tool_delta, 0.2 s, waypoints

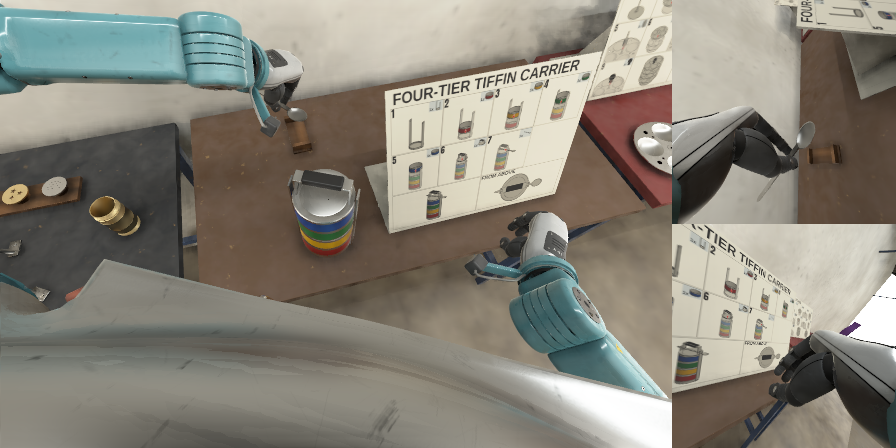R 313 486 215, 6 91 41, 63 -35 69, 13, tips 15 33 124, 21 61 125, 5 60 125. L -103 397 445, -22 94 27, -62 8 -78, 0, tips 15 -37 125, 16 -56 126, 6 -44 70. Base. Camera 618, 0 90 44, 100 0 0

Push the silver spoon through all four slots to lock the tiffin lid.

R501500500500500500499t500500500i499500500m500499500 L501497455492498481500t500495499i501505499m500500500 B500500500
